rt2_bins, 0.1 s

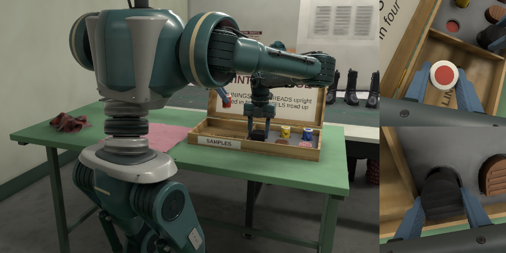R 470 -151 57, 0 -1 -100, 28 -96 1, 50. L 533 28 154, 24 -54 -81, -91 -42 1, 34. Base. Camera -670 -681 493, 76 57 -31, 60 -80 0

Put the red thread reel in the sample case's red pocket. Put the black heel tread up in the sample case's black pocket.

0 129 128 123 128 128 128 163 128 128 128 128 128 128 206 128 128 128
